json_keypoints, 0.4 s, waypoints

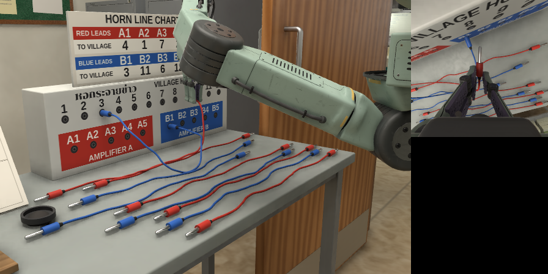R 757 -56 158, 5 -2 -100, -36 -93 0, 12. Base. Camera 31 767 324, 62 -74 -25, -77 -64 -1
{"arm": {"points": [750.5, -53.7, 277.8, 762.3, -41.0, 157.9, 750.9, -71.0, 157.9]}, "base": [0.0, 0.0, 0.000]}

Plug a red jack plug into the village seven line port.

{"arm": {"points": [759.9, -27.8, 282.8, 766.9, -18.3, 162.9, 765.4, -38.7, 163.0]}, "base": [-0.5, 0.4, 0.000]}
